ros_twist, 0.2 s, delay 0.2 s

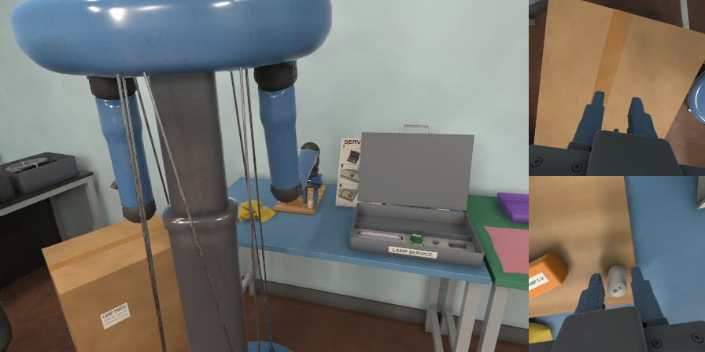R 419 -376 38, 0 0 -100, -40 -91 0, 34. L 442 335 98, 30 9 -95, -71 -64 -28, 31. Base. Camera -852 -120 647, 94 -5 -35, -7 -100 -6

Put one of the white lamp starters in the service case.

right_twist: {linear: {x: 0.001, y: -0.001, z: 0.036}, angular: {x: 0.00, y: 0.00, z: 0.00}}
right_gripper: {position: 0.015}
left_twist: {linear: {x: 0.000, y: 0.000, z: 0.000}, angular: {x: 0.00, y: 0.00, z: 0.00}}
left_gripper: {position: 0.031}
cmd_vel: {linear: {x: 0.000, y: 0.000}, angular: {z: 0.00}}
